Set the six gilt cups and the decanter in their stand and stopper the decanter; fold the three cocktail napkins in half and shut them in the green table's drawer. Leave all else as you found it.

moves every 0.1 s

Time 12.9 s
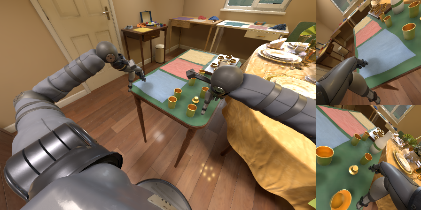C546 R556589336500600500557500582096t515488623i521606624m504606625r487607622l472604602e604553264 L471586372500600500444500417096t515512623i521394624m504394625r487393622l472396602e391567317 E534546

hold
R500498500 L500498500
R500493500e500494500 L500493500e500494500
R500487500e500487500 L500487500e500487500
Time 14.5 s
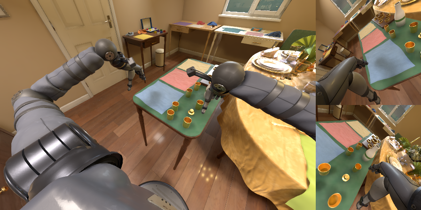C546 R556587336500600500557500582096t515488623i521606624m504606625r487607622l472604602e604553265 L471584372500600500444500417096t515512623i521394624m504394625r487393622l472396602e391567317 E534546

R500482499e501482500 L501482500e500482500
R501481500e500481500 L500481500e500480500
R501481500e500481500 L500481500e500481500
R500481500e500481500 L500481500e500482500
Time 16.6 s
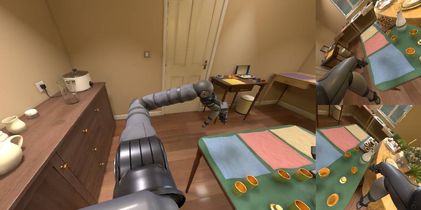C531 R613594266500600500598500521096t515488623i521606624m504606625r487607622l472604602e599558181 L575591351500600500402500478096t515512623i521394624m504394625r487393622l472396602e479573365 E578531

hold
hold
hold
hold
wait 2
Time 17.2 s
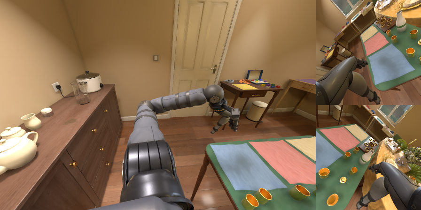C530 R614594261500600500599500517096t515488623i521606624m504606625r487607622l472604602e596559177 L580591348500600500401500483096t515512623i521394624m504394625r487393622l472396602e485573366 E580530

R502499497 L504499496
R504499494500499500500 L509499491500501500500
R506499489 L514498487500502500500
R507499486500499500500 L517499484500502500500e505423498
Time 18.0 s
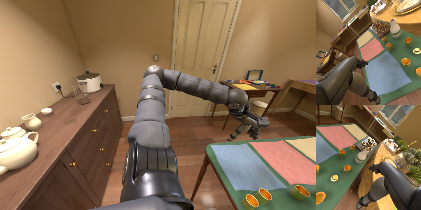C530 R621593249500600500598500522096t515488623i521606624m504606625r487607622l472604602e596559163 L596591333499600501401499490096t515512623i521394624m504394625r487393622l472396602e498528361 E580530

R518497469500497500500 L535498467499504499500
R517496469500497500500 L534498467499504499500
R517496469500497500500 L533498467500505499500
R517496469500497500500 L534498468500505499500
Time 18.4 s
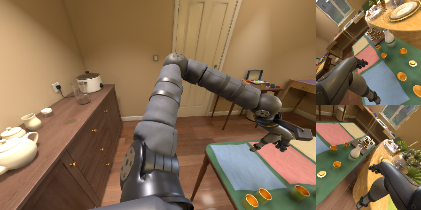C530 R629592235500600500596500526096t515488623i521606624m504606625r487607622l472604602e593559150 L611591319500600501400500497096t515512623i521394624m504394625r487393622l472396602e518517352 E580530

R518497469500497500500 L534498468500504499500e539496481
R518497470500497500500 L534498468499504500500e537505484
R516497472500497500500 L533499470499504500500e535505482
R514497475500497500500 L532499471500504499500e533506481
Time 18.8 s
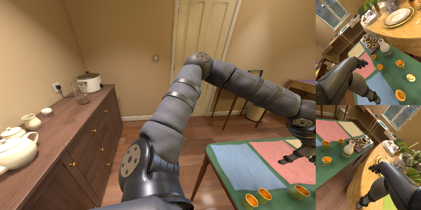C530 R636590222500600500595500531096t515488623i521606624m504606625r487607622l472604602e588560139 L626590305499600500400499503096t515512623i521394624m504394625r487393622l472396602e535517344 E580530

R512497478500498500500 L528498473500504499500e528510486
R509498483500499500500 L523499478500503499500e523510488
R506499488500499500500 L516499485500502499500e516506490
R505499492500499500500 L510499491e510505494
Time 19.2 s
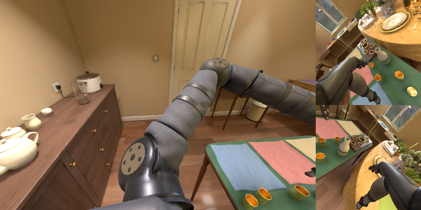C530 R641590214500600500594500534096t515488623i521606624m504606625r487607622l472604602e586560134 L636590295500600500400500508096t515512623i521394624m504394625r487393622l472396602e545521338 E580530

L505499495499501500500
R500499499
L500500500
hold
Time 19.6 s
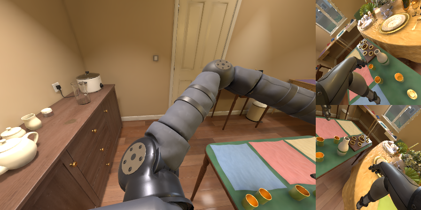C530 R642589213500600500594500534096t515488623i521606624m504606625r487607622l472604602e585560133 L638590293500600500400500509096t515512623i521394624m504394625r487393622l472396602e547522337 E580530

hold
B500500503
B500500509
B500500517
B500500524
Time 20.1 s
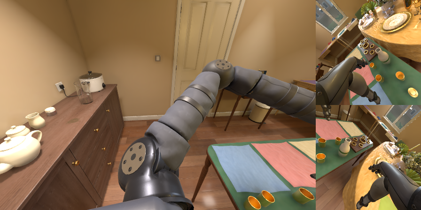C530 R642590213500600500594500534096t515488623i521606624m504606625r487607622l472604602e585560133 L638590294500600500400500509096t515512623i521394624m504394625r487393622l472396602e547522337 E580530

R500500502 L499500502 B500500531
B500500538
B500500545
B500500551
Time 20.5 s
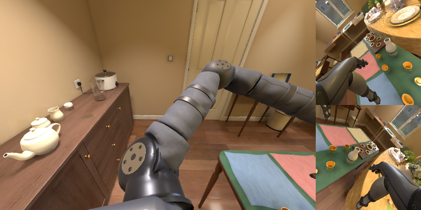C530 R642590213500600500594500534096t515488623i521606624m504606625r487607622l472604602e585560133 L638590294500600500400500509096t515512623i521394624m504394625r487393622l472396602e546522337 E580530

R499500501 B500500556
L499500501 B500500561
B500500566
R500499501 B500500570
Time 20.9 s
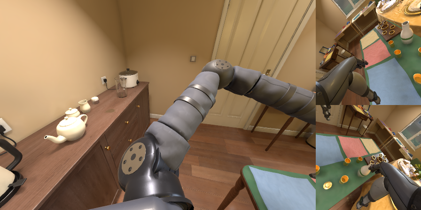C530 R642590213500600500594500534096t515488623i521606624m504606625r487607622l472604602e585560133 L637590294500600500400500509096t515512623i521394624m504394625r487393622l472396602e546522337 E580530

B500500573
B500500576
B500500579
B500500581
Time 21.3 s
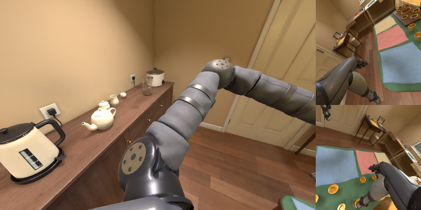C530 R642590214500600500594500534096t515488623i521606624m504606625r487607622l472604602e585560133 L637590294500600500400500509096t515512623i521394624m504394625r487393622l472396602e546522337 E580530

L499499501 B500500582
B500500582
B500500582
R499500500 B500500581
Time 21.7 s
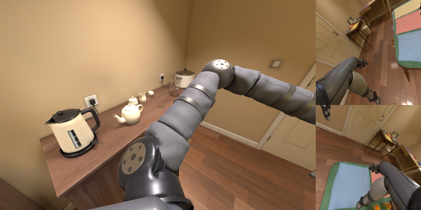C530 R642590214500600500594500534096t515488623i521606624m504606625r487607622l472604602e586560133 L637590294500600499400500509096t515512623i521394624m504394625r487393622l472396602e546522337 E580530

B500500579
B500500577
L500500499 B500500574
B500500570
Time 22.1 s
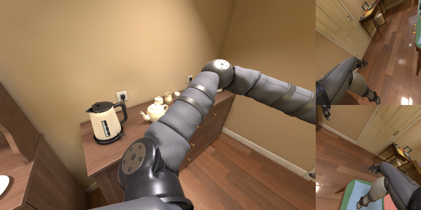C530 R642590214500600500594500534096t515488623i521606624m504606625r487607622l472604602e586560133 L637590294500600499400500509096t515512623i521394624m504394625r487393622l472396602e546522337 E580530

B500500565
B500500561
B500500556
B500500550
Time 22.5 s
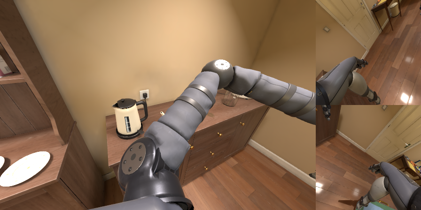C530 R642590214500600500594500534096t515488623i521606624m504606625r487607622l472604602e586560133 L637590294500600499400500509096t515512623i521394624m504394625r487393622l472396602e546522337 E580530

R500500499 L500500499 B500500543
B500500537
R500500498 B500500530
L500499499 B500500523
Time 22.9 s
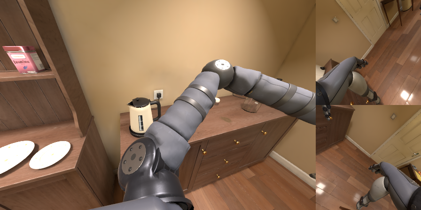C530 R642590213500600500594500534096t515488623i521606624m504606625r487607622l472604602e586560133 L638590294500600499400500509096t515512623i521394624m504394625r487393622l472396602e546522337 E580530

B500500516
R499500498 L501500498 B500500509
B501500503
R500500499 L500500499 B506500500
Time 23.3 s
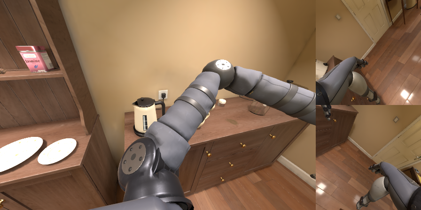C530 R641590213500600500594500534096t515488623i521606624m504606625r487607622l472604602e585560133 L638590293500600499400500509096t515512623i521394624m504394625r487393622l472396602e547522337 E580530

B513500499
B520500500
B526500500
B533500500
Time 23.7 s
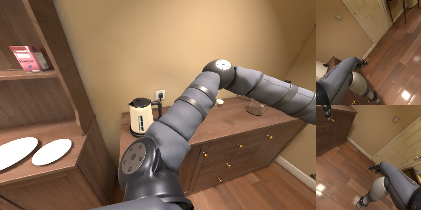C530 R642590213500600500594500534096t515488623i521606624m504606625r487607622l472604602e586560133 L638590294500600500400500509096t515512623i521394624m504394625r487393622l472396602e547522337 E580530

R501500500 B539500500
B544500500
B550500500
B555500500
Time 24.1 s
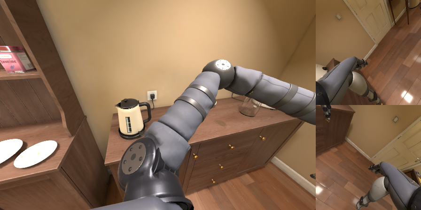C530 R642589213500600500594500534096t515488623i521606624m504606625r487607622l472604602e586560133 L638589294500600500400500509096t515512623i521394624m504394625r487393622l472396602e547522337 E580530

B559500501
B562500501
B565500500
B567500500
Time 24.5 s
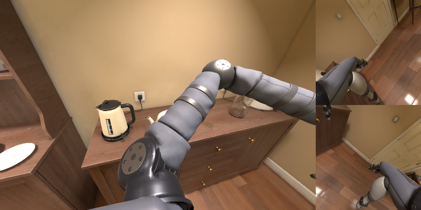C530 R642589213500600500594500534096t515488623i521606624m504606625r487607622l472604602e585560133 L638590294500600500400500509096t515512623i521394624m504394625r487393622l472396602e547522337 E580530

B569500501
B570500501
B570500500
B569500500
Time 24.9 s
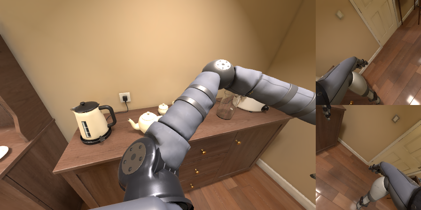C530 R642590213500600500594500534096t515488623i521606624m504606625r487607622l472604602e585560133 L638590294500600500400500509096t515512623i521394624m504394625r487393622l472396602e546522337 E580530

B568500501
B567500501
B564500500
B561500500
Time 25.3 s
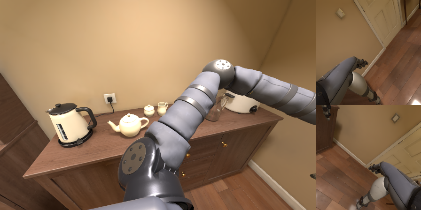C530 R642590213500600500594500534096t515488623i521606624m504606625r487607622l472604602e585560133 L638590294500600500400500509096t515512623i521394624m504394625r487393622l472396602e546522337 E580530

B557500500
B552500500
B547500500
B542500501
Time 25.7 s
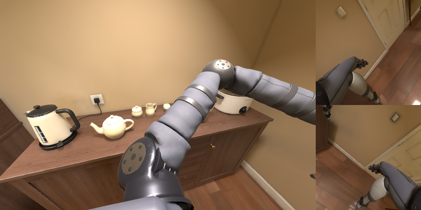C530 R641590213500600500594500534096t515488623i521606624m504606625r487607622l472604602e585560133 L638590294500600500400500509096t515512623i521394624m504394625r487393622l472396602e546522337 E580530

B536500501
B530500500
B523500500
B516500500
